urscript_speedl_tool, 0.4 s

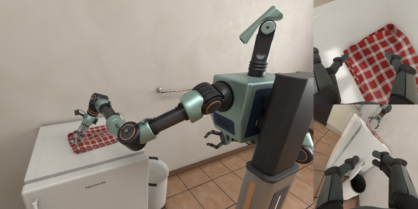R 348 575 921, -98 12 -13, -17 -70 69, 30, tips 0 -24 145, 12 23 147, -12 23 146. L -401 503 814, -50 87 -4, -4 3 100, 116, tips 0 56 146, 12 -103 128, -12 -50 147. Camera 1419, 1 35 94, 100 -4 0

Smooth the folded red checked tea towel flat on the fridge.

speedl(in_tool([0.000, 0.000, 0.000, 0.00, 0.00, 0.00]), a=5) # right
rq_move(193) # right
set_thumb([0.000, 0.000, 0.000]) # right
set_index([0.000, 0.000, 0.000]) # right
set_middle([0.000, 0.000, 0.000]) # right
speedl(in_tool([-0.043, -0.013, -0.013, -0.23, -0.21, 0.61]), a=5) # left
rq_move(40) # left
set_thumb([0.000, -0.019, -0.004]) # left
set_index([0.000, 0.000, 0.000]) # left
set_middle([0.000, 0.000, 0.000]) # left
